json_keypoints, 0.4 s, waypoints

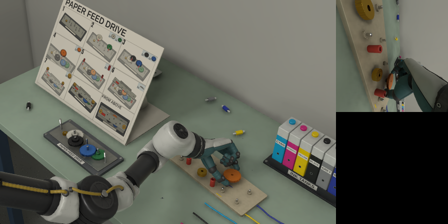R 339 -808 26, -41 -58 -71, 80 -59 2, 32, tips 15 14 124, 15 79 126, 7 43 74, -10 41 66, -21 39 60. Base. Camera -624 -478 1042, 77 -12 -63, -12 -99 5
{"arm": {"points": [388.1, -738.5, 111.2, 318.3, -792.5, 25.8, 360.1, -823.3, 27.0], "thumb": [15.1, 14.2, 124.3], "index": [14.9, 79.0, 125.6], "middle": [6.5, 43.2, 74.0], "ring": [-9.7, 40.6, 65.9], "little": [-21.2, 39.0, 59.6]}, "base": [0.0, 0.0, 0.000]}

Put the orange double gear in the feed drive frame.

{"arm": {"points": [388.0, -739.0, 111.0, 321.2, -795.1, 25.7, 357.1, -821.6, 26.7], "thumb": [15.1, 18.0, 124.4], "index": [14.9, 70.7, 125.7], "middle": [6.5, 43.2, 74.1], "ring": [-9.7, 40.5, 65.6], "little": [-21.0, 39.1, 59.0]}, "base": [-0.1, -0.1, 0.000]}
